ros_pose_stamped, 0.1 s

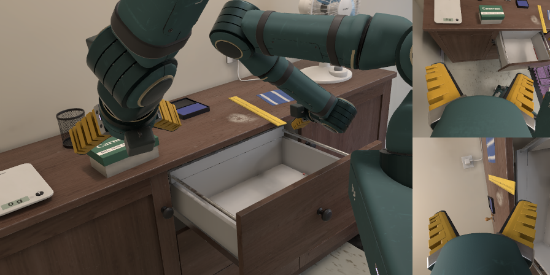R 264 -616 307, 50 -86 -13, -7 11 -99, 87. L 519 10 499, 36 -65 -67, -86 -51 3, 87. Camera 308 532 734, 17 -89 -42, -99 -15 -8
right_pose: {position: {x: 0.2644, y: -0.6160, z: 0.3071}, orientation: {x: -0.197, y: 0.724, z: -0.639, w: 0.172}}
right_gripper: {position: 0.0871}
left_pose: {position: {x: 0.5189, y: 0.0100, z: 0.4990}, orientation: {x: 0.797, y: -0.448, z: 0.345, w: 0.214}}
left_gripper: {position: 0.0869}

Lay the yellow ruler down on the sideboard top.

right_pose: {position: {x: 0.2640, y: -0.6158, z: 0.3125}, orientation: {x: -0.197, y: 0.723, z: -0.639, w: 0.173}}
right_gripper: {position: 0.0872}
left_pose: {position: {x: 0.5189, y: 0.0098, z: 0.4990}, orientation: {x: 0.797, y: -0.448, z: 0.345, w: 0.214}}
left_gripper: {position: 0.0870}
